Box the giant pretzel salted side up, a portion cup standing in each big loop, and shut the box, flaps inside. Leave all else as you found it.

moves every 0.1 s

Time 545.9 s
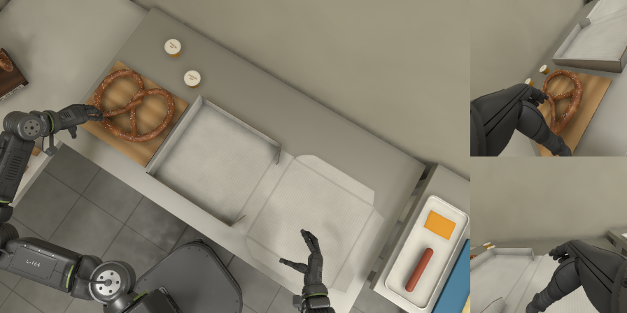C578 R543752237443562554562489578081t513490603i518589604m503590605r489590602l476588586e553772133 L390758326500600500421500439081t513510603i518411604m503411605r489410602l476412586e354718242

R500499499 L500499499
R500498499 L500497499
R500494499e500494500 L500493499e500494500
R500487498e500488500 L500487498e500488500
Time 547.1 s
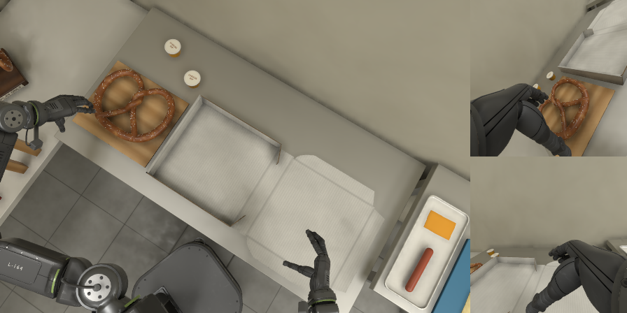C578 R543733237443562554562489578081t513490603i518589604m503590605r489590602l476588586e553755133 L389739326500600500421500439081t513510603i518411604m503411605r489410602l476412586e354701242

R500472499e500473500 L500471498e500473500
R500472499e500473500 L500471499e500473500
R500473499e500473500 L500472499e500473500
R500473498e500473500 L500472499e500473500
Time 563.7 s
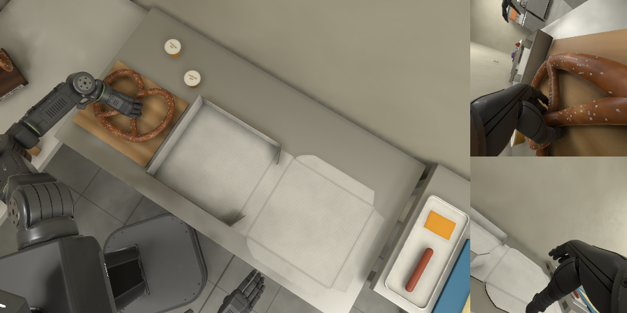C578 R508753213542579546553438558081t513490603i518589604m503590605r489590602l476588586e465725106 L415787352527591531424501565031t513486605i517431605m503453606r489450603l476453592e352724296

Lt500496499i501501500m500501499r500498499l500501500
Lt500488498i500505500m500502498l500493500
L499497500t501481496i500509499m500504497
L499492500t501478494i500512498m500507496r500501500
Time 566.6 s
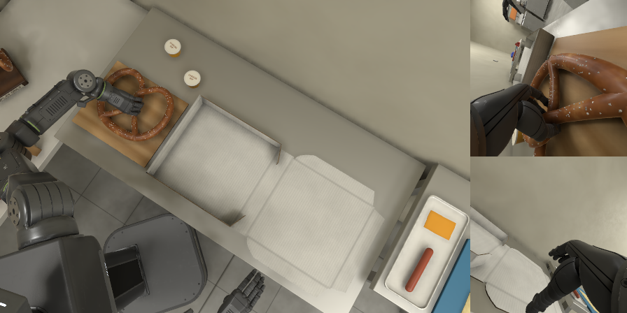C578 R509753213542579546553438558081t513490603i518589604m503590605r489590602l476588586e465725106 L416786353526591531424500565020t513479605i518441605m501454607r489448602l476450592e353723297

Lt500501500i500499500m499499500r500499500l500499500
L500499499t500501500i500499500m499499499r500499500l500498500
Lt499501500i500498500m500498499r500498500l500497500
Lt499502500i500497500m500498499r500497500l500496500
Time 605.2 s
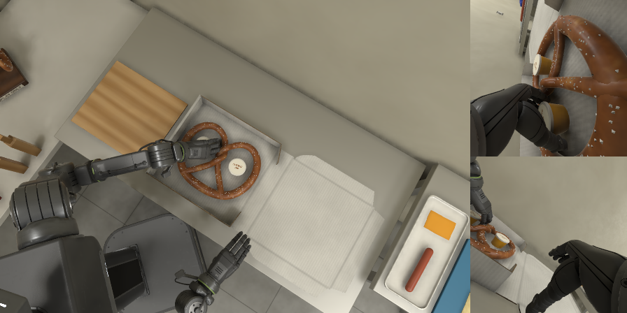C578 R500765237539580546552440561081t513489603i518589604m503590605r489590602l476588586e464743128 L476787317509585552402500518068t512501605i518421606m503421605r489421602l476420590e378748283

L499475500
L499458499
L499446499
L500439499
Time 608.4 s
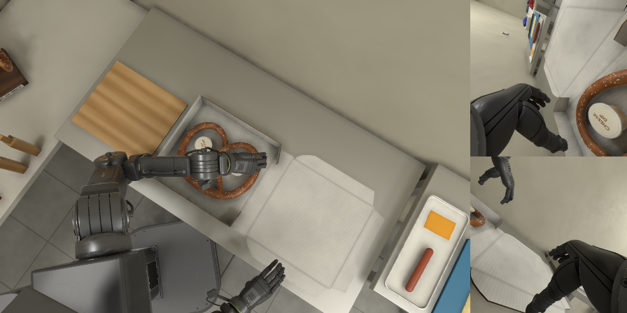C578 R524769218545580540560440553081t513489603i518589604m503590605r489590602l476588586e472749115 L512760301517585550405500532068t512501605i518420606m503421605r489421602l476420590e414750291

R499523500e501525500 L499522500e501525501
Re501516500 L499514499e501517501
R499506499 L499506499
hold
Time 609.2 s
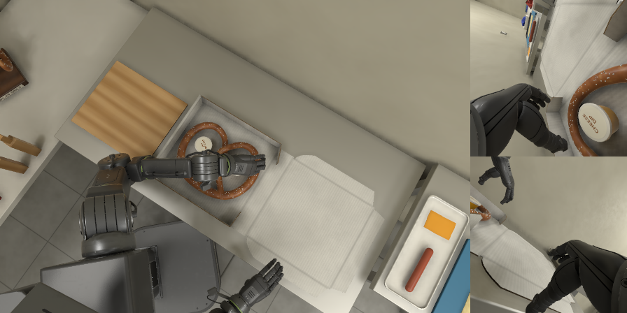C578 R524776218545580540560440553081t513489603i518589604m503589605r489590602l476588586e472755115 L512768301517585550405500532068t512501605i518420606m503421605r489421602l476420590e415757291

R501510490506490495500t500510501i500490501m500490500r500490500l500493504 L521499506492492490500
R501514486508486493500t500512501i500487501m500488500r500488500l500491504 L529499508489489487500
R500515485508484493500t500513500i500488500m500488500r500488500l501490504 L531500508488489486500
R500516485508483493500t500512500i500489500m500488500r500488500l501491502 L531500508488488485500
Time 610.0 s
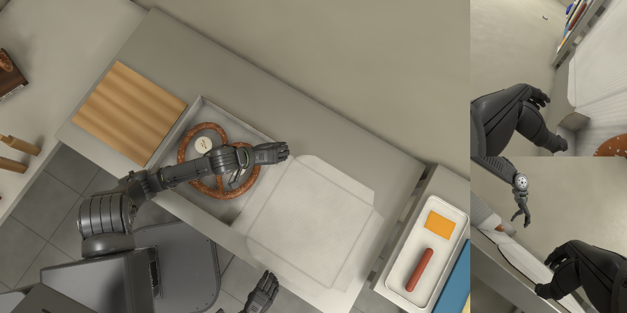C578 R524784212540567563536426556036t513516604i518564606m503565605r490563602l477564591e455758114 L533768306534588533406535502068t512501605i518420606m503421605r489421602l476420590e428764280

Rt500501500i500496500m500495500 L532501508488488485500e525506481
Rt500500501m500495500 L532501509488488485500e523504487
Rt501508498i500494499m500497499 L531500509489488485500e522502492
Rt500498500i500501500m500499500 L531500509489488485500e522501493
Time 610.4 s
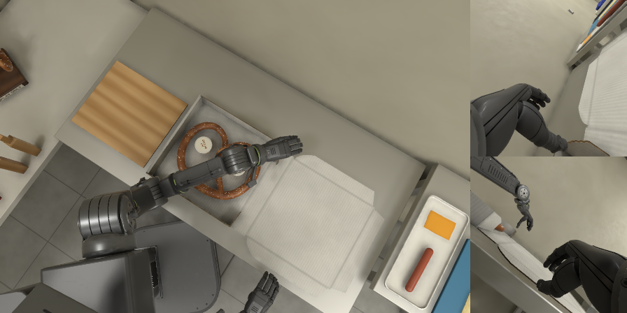C578 R525784212540567563536426556020t513525603i518556605m503559605r490561602l477562592e455758114 L545768309544586526415549483068t512501605i518420606m503421605r489421602l476420590e437766275

Ri500502500 L530502508489488486500e522500493
L523510505491491489500e514499496
L513519502494494492500e504500499
L500522499497497495500e492500502
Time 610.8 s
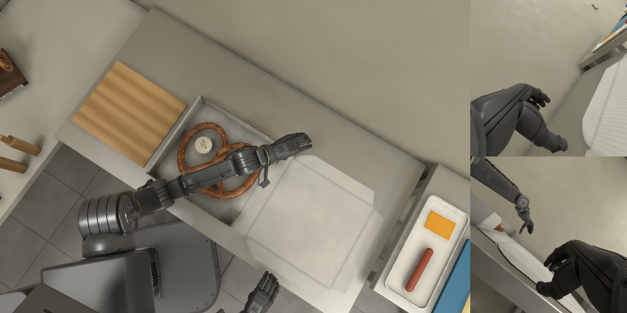C578 R525784212540567563536426556028t513519604i518559605m503559605r490560602l477562592e455758114 L552772311552583522423556470068t512501605i518420606m503421605r489421602l476420590e442765274

L489520497e484501500
L481513497e479501500
L476506499
L474502504
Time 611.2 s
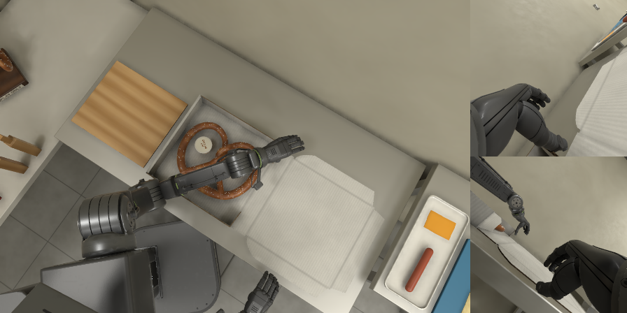C578 R524784212540567563536426556028t513519604i518559605m503559605r490560602l477562592e454758114 L547776310553582522424557469067t512500605i518420606m503421605r489421602l476420590e435766274

L474500508
L477500513t501500500
L479499518
L484499522
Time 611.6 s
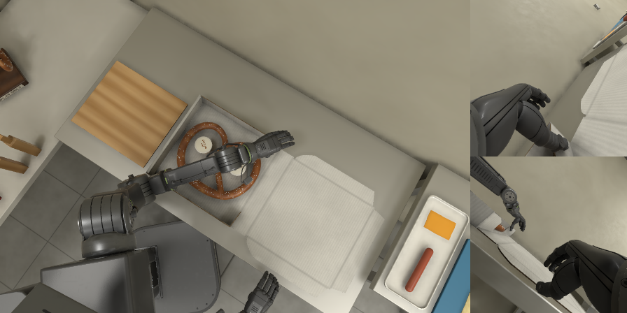C578 R525784212540567563536426556028t513519604i518559605m503559605r490560602l477562592e454758114 L539777315553582522424557469067t514500605i518420606m503421605r489421602l476420590e428765277

L488500524
L494500526t499500500
L498499526
L500499518t498501500
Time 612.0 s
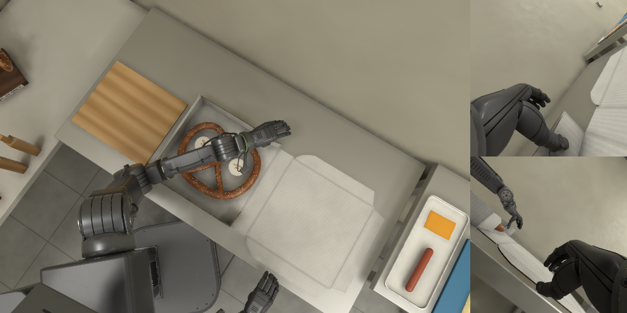C578 R525784212540567563536426556028t513519604i518559605m503559605r490560602l477562592e455758114 L537777323553582522424557469068t515501605i518420606m503421605r489421602l476420590e425762285

L500498509t497500499
L498494497
L497488490
L497478485t497499500
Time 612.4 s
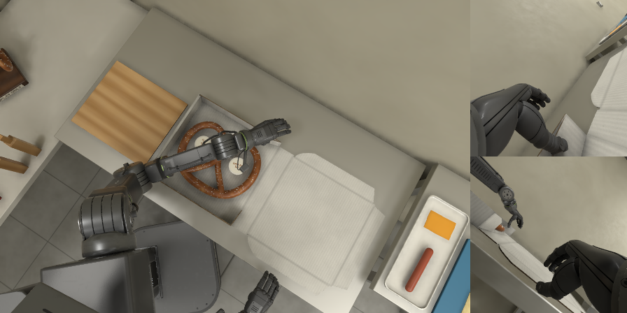C578 R525784212540567563536426556028t513519604i518559605m503559605r490560602l477562592e455758114 L537774323553582522424557469068t512501604i518420606m503421605r489421602l476420590e425761286

L498472485t498499500
L498477489
L499487494t500499501
Lt502500501
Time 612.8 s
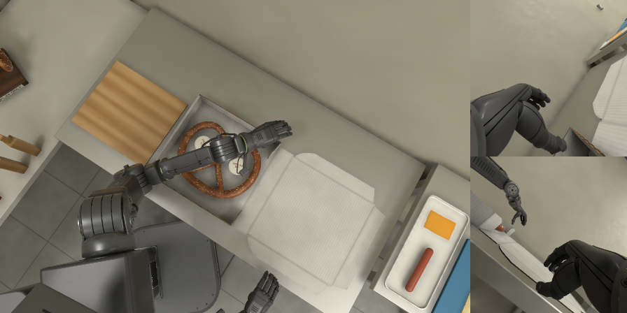C578 R525784212540567563536426556028t513519604i518559605m503559605r490560602l477562592e455758114 L537768319553582522424557469067t511500604i518420606m503421605r489421602l476420590e425762284

hold
hold
hold
hold
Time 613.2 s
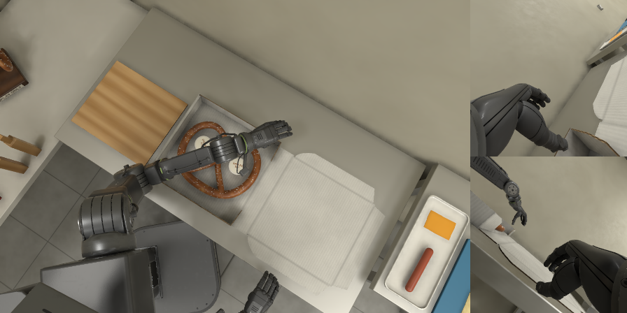C578 R525784212540567563536426556028t513519604i518559605m503559605r490560602l477562592e455758114 L537768319553582522424557469068t513501605i518420606m503421605r489421602l476420590e425762284

hold
R506503510500499499500 L486501481499495500500m500501500r500502500l500501500
R512506519 L472503462497489500500t500495500i500505500m500507500r500507500l500506502e484514446
R512505518 L462502448496485500500t500490500i500510500m500512500r500513500l500509502e474513434
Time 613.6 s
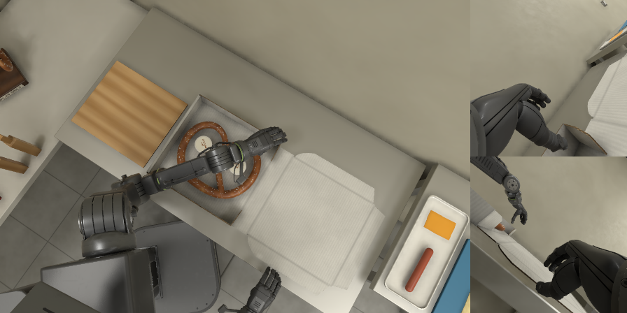C578 R527785216540567563535426557028t513519604i518559605m503559605r490560602l477562592e456759117 L531769312551582524426556463061t513498605i518423606m503425605r489425602l476423591e423764277

L459500444496484500500t500490500i500510500m500512500r500513500l500513501e469506437
L460499442496483500500t500490500i500510500m500512500r500512500l500513500e470500441
L464498440495482500500t500491500i500510500m500511500r500505500l500510500e473495442
L472498437495482500500t500490500i500511500m500505500r500505500e482493445
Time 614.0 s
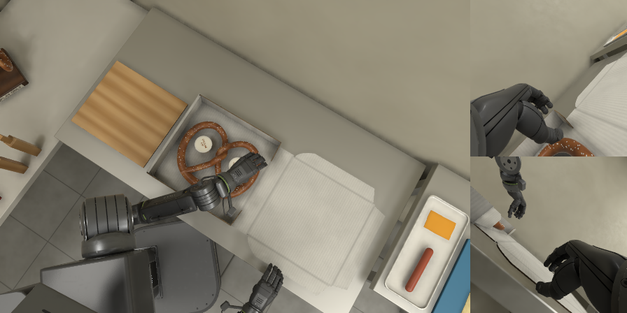C578 R528786217540567563535426557028t513519604i518559605m503559605r490560602l477562592e459760119 L518769293546584529435554446035t513486605i518437606m503440605r489438602l476439592e413765256

L479498436495482500500t500492500i500507500m500504500r500504500e487492452
L473497441496484500500e481490469
L462497450496486500500t500496499i500503499m500503500e469487488
L451498458496488500500t500499500i500500499m500501500e460485504
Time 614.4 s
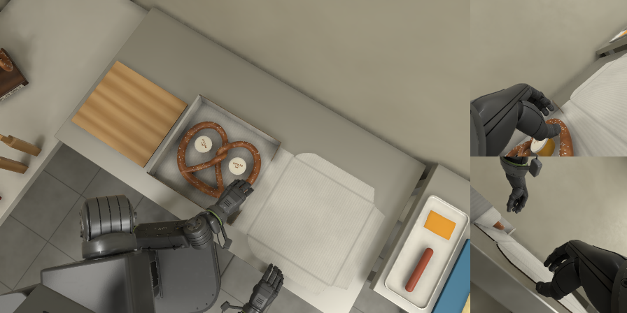C578 R528786217540567563535426557028t513519604i518559605m503559605r490560602l477562592e459760119 L510768275540585533445551434024t513479605i518443606m503443605r489442602l477440592e406762244

L447500462496489499500e458482505
R499499501 L453503463497489500500t500501500i500499500m500499500e465482499
L463507464497489500500e477486497
L475515471498492500500e487491498
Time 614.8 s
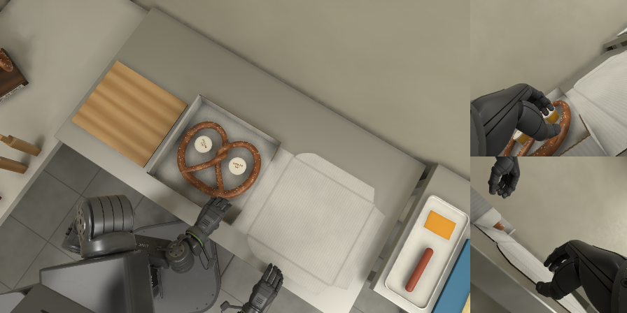C578 R528786217540567563535425557028t513519604i518559605m503559605r490560602l477562592e459760119 L493770262536587535456549425024t513479605i518442605m503442605r489442602l477440592e394756244

L484523480498494500500e492495500
L491531490e494497498
L496533496e496497497
L498524498
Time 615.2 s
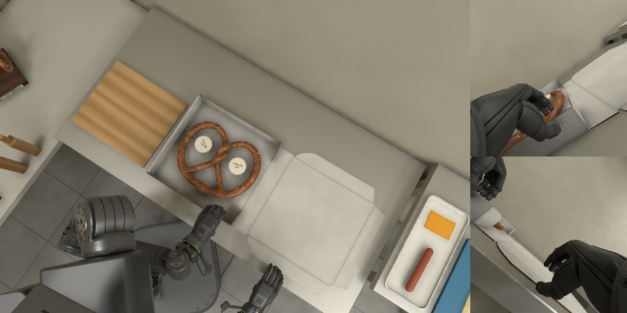C578 R528786217540567563535426557028t513519604i518559605m503559605r490560602l477562592e459760119 L490779258535587535459548422024t513479605i518442605m503442605r489442602l477440592e392755244

L499513499
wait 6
R499500501 L500500501
hold
hold
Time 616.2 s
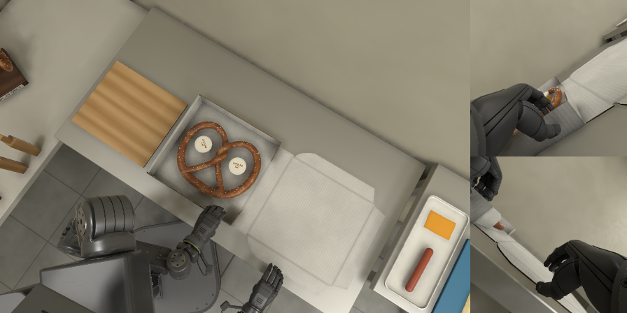C578 R528786217540567563535426557028t513519604i518559605m503559605r490560602l477562592e459760119 L490781258535587535459548422024t513479605i518442605m503442605r489442602l477440592e392755244

hold
Lt500497500i500502500m500503500r500502500l500503500
Lt500495500i500504500m500505500r500505500l500505500
Lt500495500m500505500l500505500
Lt500495500i500504500m500506500r500505500l500506500
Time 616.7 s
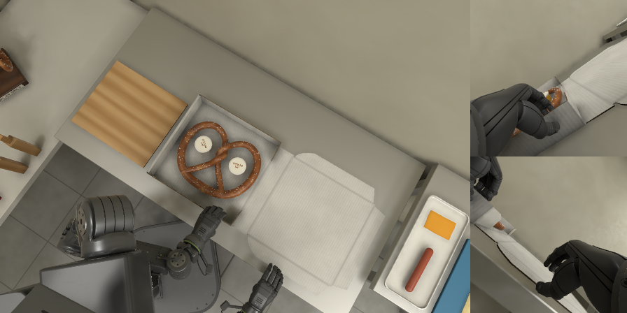C578 R528786217540567563535426557028t513519604i518559605m503559605r490560602l477562592e459760119 L490781258535587535459548422016t513475605i518446605m503447606r489446602l476445592e392755244

Lt500495500i500504500m500506500r500505500l500506500
Lt500501500i500504500m500506500r500505500l501506500
Li500504500m500506499r500505500l501506500
Li500504500m500506499r500505500l500506500
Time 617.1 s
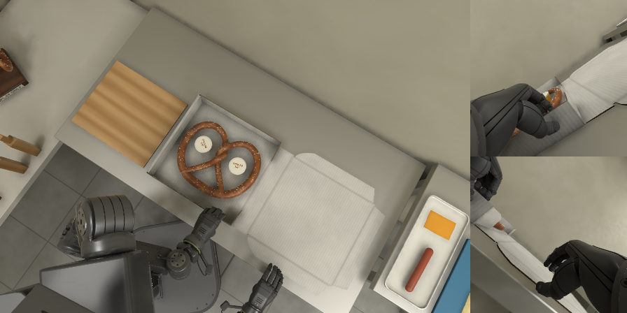C578 R528786217540567563535426557028t513519604i518559605m503559605r490560602l477562592e459760119 L490781258535587535459548422010t513475605i518451605m503455605r489453602l477453592e392755244

Li500504500m500504500r500505500
Li500505500r501505500l500500499
Li500505500
Lt500497500i500502500r500503500l501501500
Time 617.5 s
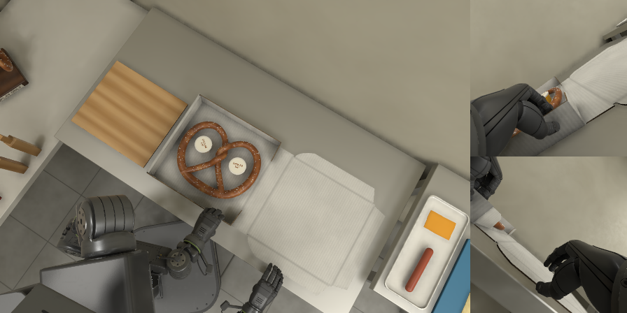C578 R528786217540567563535426557028t513519604i518559605m503559605r490560602l477562592e459760119 L490782258535587535459548422006t513476605i518456605m503458605r490458602l477453591e392755244

Lt501487497i499504498m500503499r500501500l501500500
Lt502479493i499508496m500506497r500504500l500501500
Lt503475490i499510495m501507497r501504498l500502499
Li499508496m501506497r501505498
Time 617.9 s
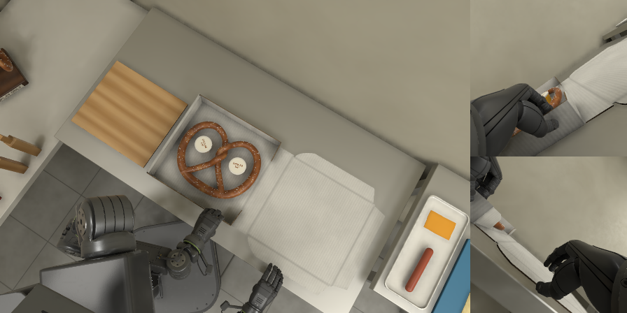C578 R528786217540567563535426557028t513519604i518559605m503559605r490560602l477562592e459760119 L490782258534587535458547422000t513472604i518459604m504460605r489459603l477453592e391755244

Li499508496m501507496r501505497
Lt502477490
Ll501502500
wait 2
R500500501 L499495501
L499490501
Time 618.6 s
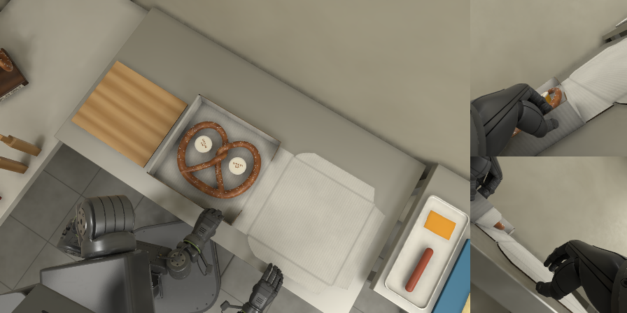C578 R528786217540567563535426557028t513519604i518559605m503559605r490560602l477562592e459760119 L490781258534587535458547423000t513471604i517459604m504460605r489459603l477453592e391755244

L499486501l501503499
R501499501 L499485501
R504499506 L499489500
R507499512
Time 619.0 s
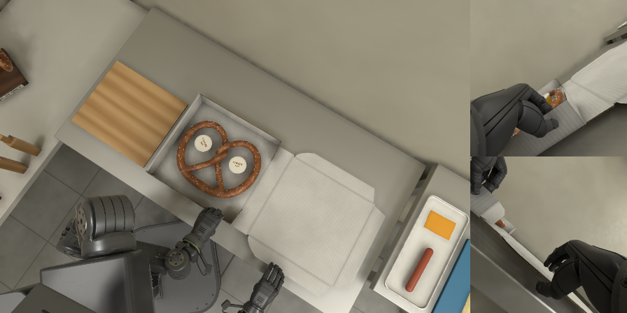C578 R529786218540567563535426557028t513519604i518559605m503559605r490560602l477562592e460760120 L490777258535587534458547422000t513471604i517459604m504460605r489459603l477453592e391754243

R509499517 L499496499
R510499518
R507499513 L499502500
L499507500
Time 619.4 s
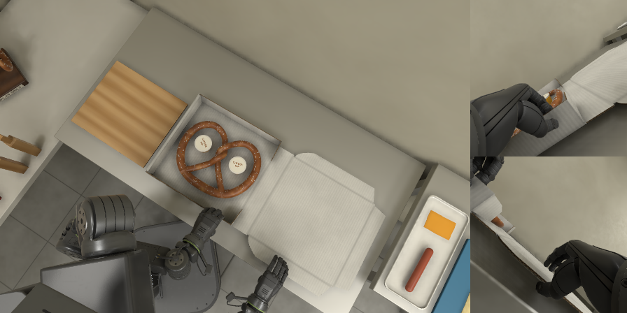C578 R532786223540567563535426557028t513519604i518559605m503559605r490560602l477562592e465761123 L490777258535587534458547422000t513471604i517459604m504460605r489459603l477453592e391754243

L499511500
Rt500501500 L498512500
L498509500
hold
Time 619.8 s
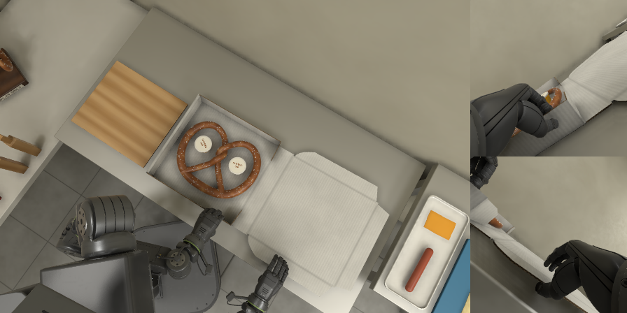C578 R532786224540567563535426557029t513518604i518559605m503559605r490560602l477562592e465761124 L490781258535587535458547423000t513471604i517459604m504460605r489459603l477453592e391754244

Rt500502500 L499502501
Rt500503500
hold
hold
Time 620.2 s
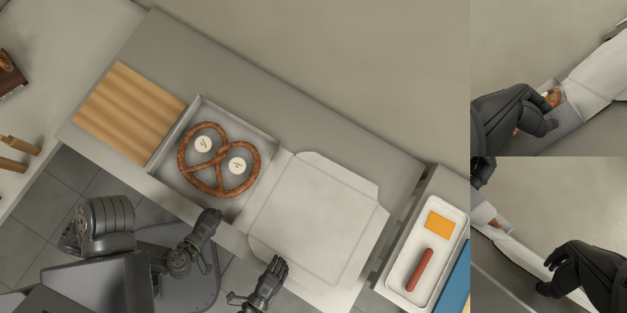C578 R532786224540567563535426557028t513518605i518559605m503559605r490560602l477562592e465761124 L490782258535587535458547422000t513471604i517459604m504460605r489459603l477454592e391755244

Lt499510500i500497501m500497502r499496502l500497500
Lt497520502m500496503r499495502l501496500
Rt500503500 Lt496525501m500495503r499495503l501496500
L499500500t496522500i500498501m500497501r500498500l500499500
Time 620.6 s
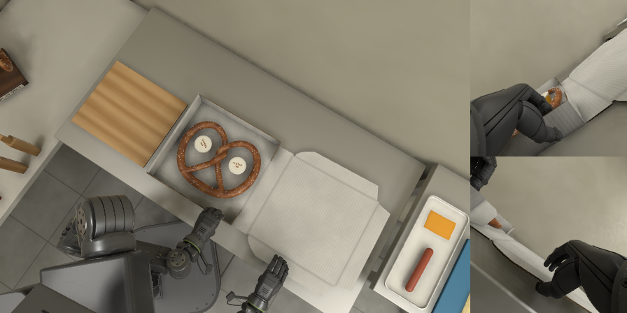C578 R532786224540567563535425557028t513519605i518559605m503559605r490560602l477562592e465761124 L490781258535587535459548422023t510492606i517456605m504455608r488454605l478450592e391755244

Lt497517498m500498499l500502500
Lt498512498m499498499r501498499
Lt499510498i500499500m499499499r501499499
Lt499508498m500500498
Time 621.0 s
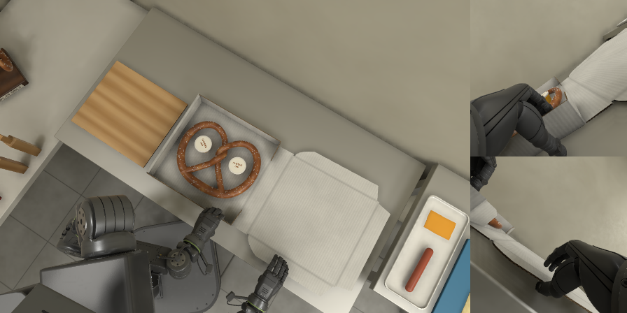C578 R532786224540567563535426557028t513519605i518559605m503559605r490560602l477562592e465761124 L490782258535587535459548422041t507508603i517455605m503454606r489453604l477452592e391755244

Lt499508498r500501498
Lt499506498m500500499
hold
Rt499503499 Lt500502499
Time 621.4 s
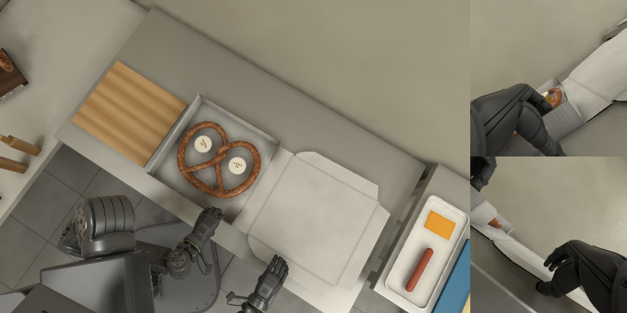C578 R532786224540567563535426557028t513519605i518559605m503559605r490560602l477562592e465761124 L490782258535587535459548422048t506515601i517454605m504454605r489454602l477452592e391755243

hold
hold
Rt500501500i500495500m500495500r500495500l500495500 L501481502e502501500
Rt501500500 L504464503e507505502
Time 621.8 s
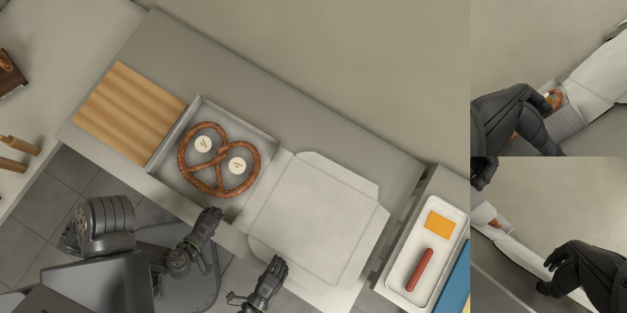C578 R532786224540567563535425557025t512519604i518557605m503557605r490558602l477559592e465761124 L491778258534587535459548422048t506515601i517454605m503454605r489454602l478452592e391755243

Rt501500500i500495500m500495500r500495500l500495500 L517460503499500500500e522514502
Rt500501500i500495500m500495500r500495500l500495500 L531468503498501500500e540523505
Rt500501500i500495500m500495500r500495500l500495500 L544480510497501500500e554527508
Rt500501500i500495500m500495500r500494500l500495500 L551488520495502500500e559525510
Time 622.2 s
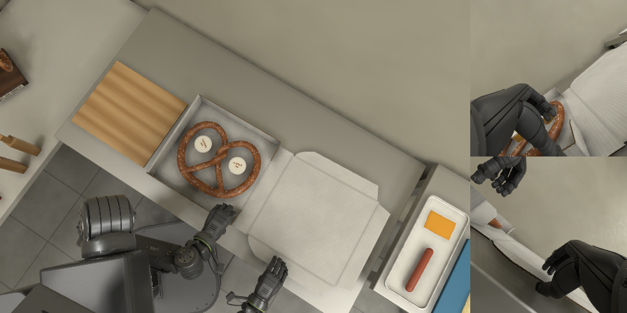C578 R532786224540567563535425557020t513518605i518551605m503551605r490552602l477553592e466761123 L501769260534588533458546421048t506515601i517454605m503454605r489454602l478452592e402761245

Ri500495500m500495500r500494500l500495500 L552492533493502500500e558520514
Ri500495500m500495500r500494500l500495500 L550492542492503501500e556516517
Ri500495500m500495500r500494500l500495500 L551494544489503501500e558512519
Ri500494500m500495500r500495500l500495500 L554496542486504500500e561508518
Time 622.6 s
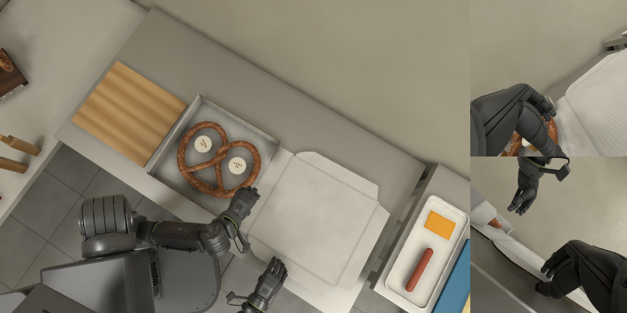C578 R532786224540567563535426557014t513518605i518545606m503544606r489544603l477547592e466761123 L519767273534592522455536419048t506515601i517454605m503454605r489454602l478452592e422767250

Rt501516497i500495498m500498499r500496500l500495500 L557498539483505500500e564503516
Rt503532489i499488493m500495496 L559499537482505500500e565498515
R498497501498500497500t505543477i498482488m501491493 L560500537481505501500e566493516
R497494502495500493500t506540475i498483488m501487491r502489494 L560500537481505501500
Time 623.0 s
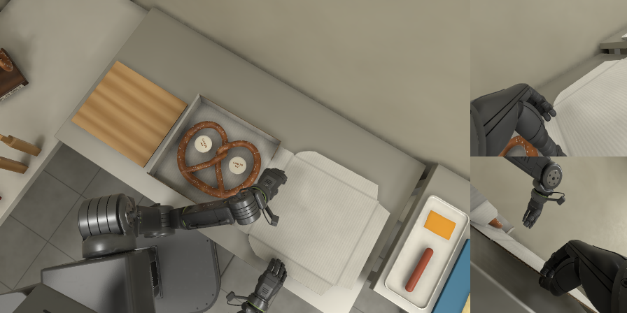C578 R532785224541567562534425557000t513529603i518540603m505543604r489544604l476543592e465761123 L540767285533595501450518416048t506515601i517454605m503454605r489454602l478452592e444767255

R496492502493500490500t506538477i498481489m500485492r502488493l500499500 L560500536481505500500e562483530
R495491502493500489500m499487493l500498500 L559501536481505500500e558478537
R495491502493500489500i498480488r503490495 L559502537482505500500e552472548
R495492502493500489500t507538476r504491496 L558503536482505500500e546466556
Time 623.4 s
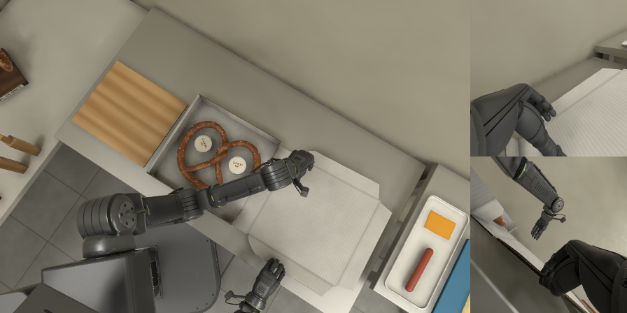C578 R532782225550565557524426563000t513528603i517539603m504541604r488539601l476541592e468759121 L561768295531593478444499417048t506515601i517454605m503454605r489454602l478452592e465760266

R496494502494500492500 L553509534484504500500e538463555
Re514493494 L547515532486503500500e535463542
L543521530488502500500
L538523526490502500500
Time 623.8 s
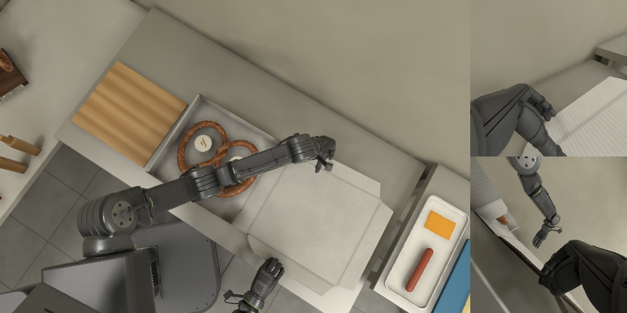C578 R531781225553564555519427566000t513528603i517539603m504540603r489538601l476541592e471758120 L578773305528588462440485421048t506515601i517454605m503454605r489454602l478452592e478748281

L526517518493501500500
hold
hold
R499500499
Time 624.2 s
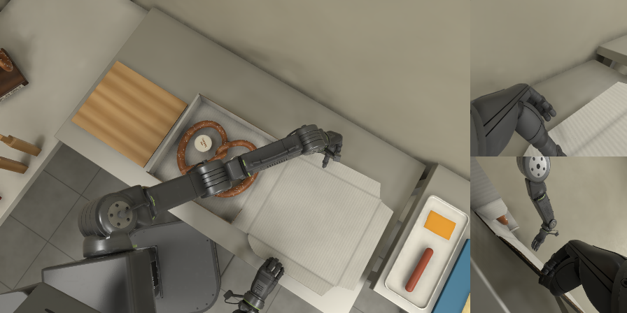C578 R531781225553564555519427566000t513528603i517539603m504540603r489538601l476541592e471758119 L583776308528586458440481422048t506515601i517454605m503454605r489454602l478452592e485741284

hold
Rt505538476i498480486m501490494
hold
hold
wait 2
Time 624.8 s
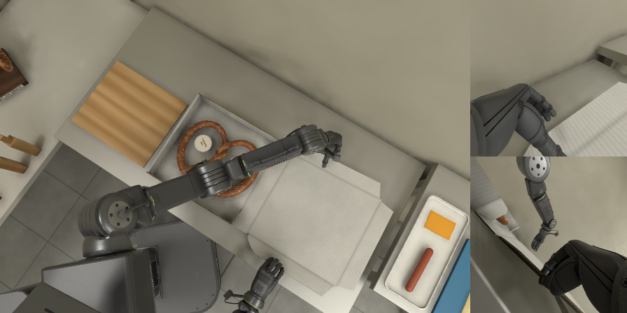C578 R531781225553564555519427566000t513528603i517539603m503540603r490538601l476541592e471758120 L583776308528586458440482422048t506515601i517454605m503454605r489454602l478452592e485741283

L501511498500500502500
L503523497500501504500
L504529495499502505500
Rm501491495 L501527493497503504500
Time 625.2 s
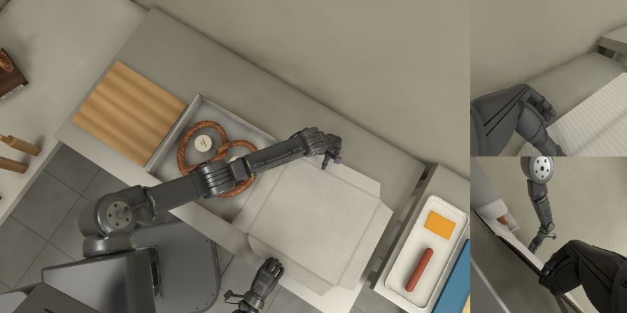C578 R531781225553564555519427566000t513528603i517539603m503540603r490538601l476541592e471758120 L584784307523587457440478423048t506515601i517454605m503454605r489454602l478452592e487739283

L496518488496503504500
R499499500499501502500 L491509484496502503500
R500499503497502507500 L490502485502499501500
R501499504493503513500 L492500489509496498500t500497501
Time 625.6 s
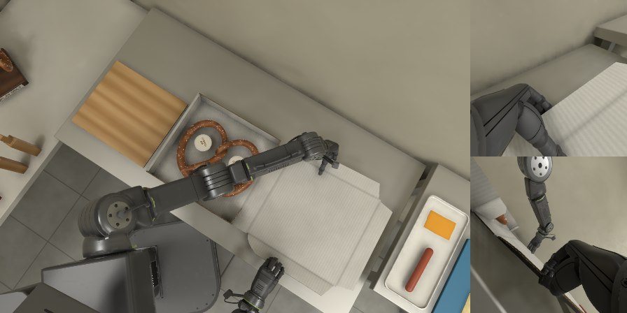C578 R531781226551567554523429566000t513528603i517538603m505540604r490537601l476541592e474756119 L582787303521587456439476424050t506515601i517451606m503454605r489454602l478452592e487740282

R503501504488504517500 L496499493513494498500t500494502i501502499e487516494
R504503503485504518500 L498500495514495498500t500491503i500508497l500501499e490511498
R504503503484503518500 L499500495513495498500t501489503i500510497l500503499e493507498
R504502503484503518500 L498501495513496499500l500505498
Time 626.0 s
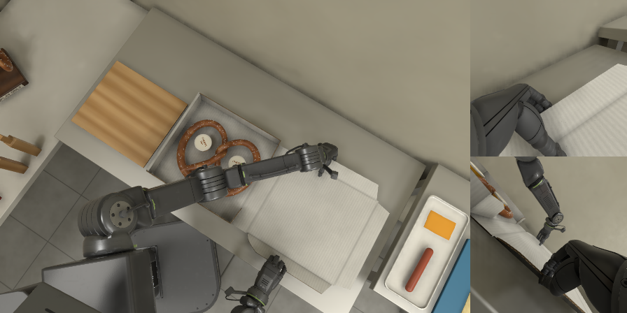C578 R532782226539583541538445575000t513528603i517538603m505540604r490537601l476541592e494744118 L581788303524592470444489418047t505511602i518449606m503454605r489454602l477451592e483744280

R504502503484502517500i498482488 L498500495513496499500l500506498
R504502503484502517500 L499500495513496499500t502491502l500506497e497504496
R504502504484501517500 L498500495513496498500e497504500
R505502504484501517500 L498500495514496498500e498503499
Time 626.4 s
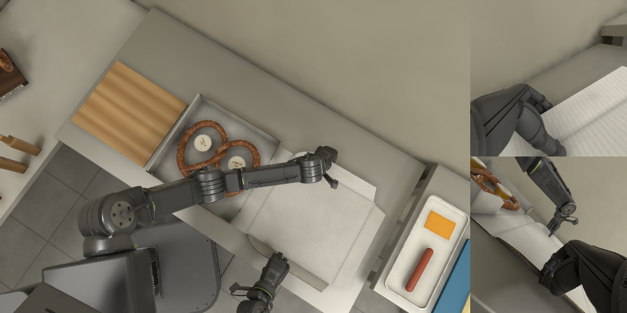C578 R533784227524593527547464581000t513528603i517538603m505540604r490538601l476541592e507734123 L581788302525595482446499416041t506506603i518452606m503454605r489454602l477453590e482746279

R505503504484501517500 L498500495514496498500
R505502504485501516500 L498500495514496498500
R504502503489501511500 L496497493515495496500t499513496l500498502
L495495491517495493500t500511496i500506498l502500501
